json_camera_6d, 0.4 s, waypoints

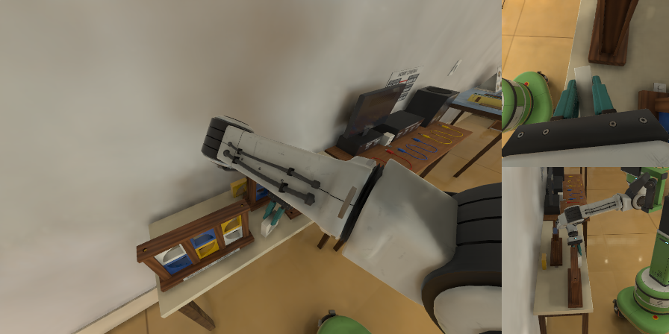R 73 195 627, -45 88 13, -73 -45 52, 26. Base. Head -60 41. Camera 637, 0 -75 -66
{"arm": {"position": [0.073, 0.195, 0.627], "rotation": [-0.515, -0.136, -0.846, -0.729, -0.450, 0.516], "gripper": 0.026}, "base": [0.000, 0.000, 0.000], "head": [-1.043, 0.719]}

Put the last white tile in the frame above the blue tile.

{"arm": {"position": [0.073, 0.158, 0.596], "rotation": [-0.520, -0.138, -0.843, -0.722, -0.456, 0.520], "gripper": 0.000}, "base": [0.000, 0.000, 0.000], "head": [-1.041, 0.719]}
